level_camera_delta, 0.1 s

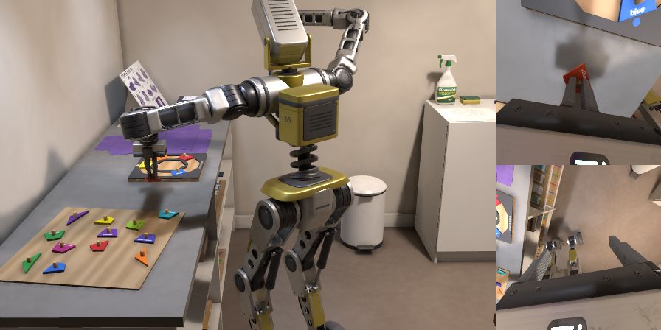R 129 439 2254, 0 100 0, 83 0 56, 110. L -361 719 1873, 0 100 5, 100 0 -5, 11. Base. Camera 794, -1 35 94, 100 3 0

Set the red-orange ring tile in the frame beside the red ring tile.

R500500500 L504498552500480500489 B500500500
